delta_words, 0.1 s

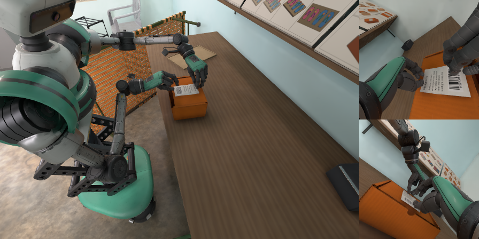R -47 452 611, 78 61 12, 59 -79 18, 16, tips 15 31 124, 23 62 125, 6 63 125, -10 40 66, -21 39 59. L 65 468 629, 15 96 -24, -54 28 79, 6, tips 13 -37 124, 24 -57 125, 6 -57 125, -10 -40 66, -21 -39 60. Base. Camera 1369, -3 75 66, 100 4 0

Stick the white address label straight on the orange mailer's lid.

R right 1 up 4 near 6 tipaway 0 open 1t500500500i500500500m500500500r500500500l501500500 L right 2 down 7 away 2 tipaway 0 open 9t494509501i500500500m500501500l500500499 B500500500
